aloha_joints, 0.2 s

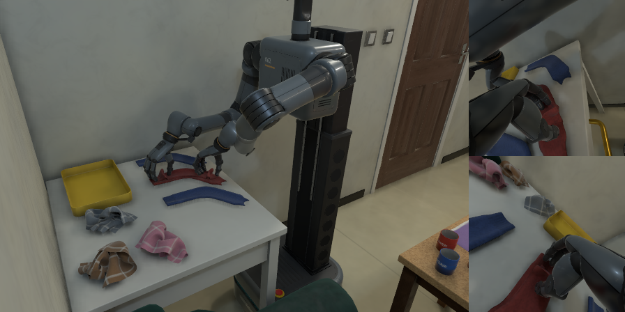R joints -3 22 -21 112 8 -65 19, 518 -205 806, 1 0 -100, 99 15 1, 44, tips 17 16 124, 26 77 124, 6 77 124, -15 77 121. L joints 80 24 -119 114 8 -46 97, 343 -133 808, 2 0 -100, -57 82 -1, 44, tips 17 -16 124, 26 -77 125, 6 -77 125, -15 -77 121. Torso joints 685. Base. Camera 859 927 1477, -45 -77 -46, -86 51 0
[1.398, 0.424, -2.075, 1.992, 0.146, -0.806, 1.693, 0.46, 0.017, -0.016, 0.124, 0.026, -0.077, 0.125, 0.006, -0.077, 0.125, -0.015, -0.077, 0.121, -0.052, 0.389, -0.366, 1.953, 0.141, -1.128, 0.339, 0.46, 0.017, 0.016, 0.124, 0.026, 0.077, 0.124, 0.006, 0.077, 0.124, -0.015, 0.077, 0.121, 0.685, 0.000, 0.000, 0.000]

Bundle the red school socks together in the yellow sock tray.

[1.410, 0.432, -2.069, 2.008, 0.159, -0.811, 1.689, 0.46, 0.017, -0.017, 0.124, 0.026, -0.076, 0.125, 0.006, -0.077, 0.125, -0.015, -0.077, 0.121, -0.049, 0.391, -0.363, 1.968, 0.145, -1.145, 0.340, 0.46, 0.017, 0.016, 0.123, 0.026, 0.076, 0.124, 0.006, 0.078, 0.124, -0.015, 0.077, 0.121, 0.685, 0.000, 0.000, 0.000]
